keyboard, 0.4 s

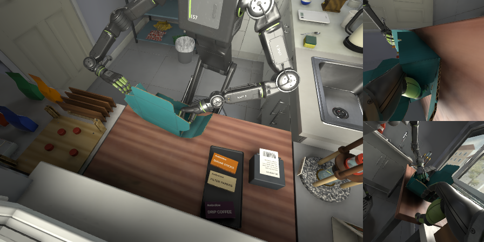R -319 701 683, 46 85 -27, 74 -53 -42, 46, tips 15 17 124, 21 77 125, 4 78 125, -12 79 122, -28 80 109. L -4 746 464, -42 64 -65, 82 -5 -57, 0, tips 15 -39 123, 21 -53 126, 6 -49 125, -12 -46 120, -28 -49 109. Base. Camera 770, -1 83 55, 100 1 0

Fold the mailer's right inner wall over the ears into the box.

R> d7 f2 s4 l1
